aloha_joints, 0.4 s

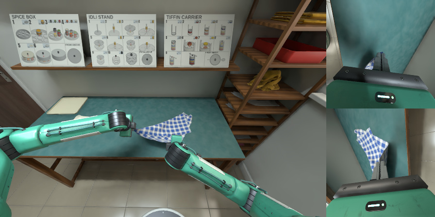R joints 23 18 -57 129 -10 -105 -29, 479 -64 910, 69 -7 -72, -71 8 -69, 2. L joints 67 49 -84 120 43 -77 -15, 567 186 918, 48 -3 -88, 88 1 48, 2. Torso joints 672. Base. Head 0 42. Camera 138 1 1469, 74 0 -67, 0 -100 0
[1.166, 0.847, -1.469, 2.102, 0.759, -1.348, -0.261, 0.02, 0.405, 0.320, -1.001, 2.246, -0.182, -1.840, -0.500, 0.02, 0.672, 0.000, 0.000, 0.000, 0.000, 0.733]

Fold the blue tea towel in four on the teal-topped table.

[1.269, 0.863, -1.394, 2.115, 1.002, -1.423, -0.332, 0.00, 0.590, 0.298, -0.812, 2.239, 0.284, -2.006, -0.578, 0.00, 0.671, 0.000, 0.000, 0.000, 0.000, 0.733]
